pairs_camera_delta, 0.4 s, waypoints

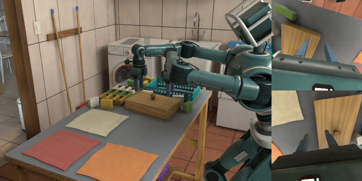R 18 -18 1553, 1 93 36, 45 -33 83, 51. L 181 10 1475, 1 93 36, -44 33 -84, 50. Base. Camera 693, -1 -94 -35

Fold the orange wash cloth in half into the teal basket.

R: position x=+0 y=+0 z=+0 rotation rx=-0.1 ry=+0.0 rz=+0.0 | L: position x=+0 y=+0 z=+0 | base forward=+14 left=+71 turn_left=-0.1
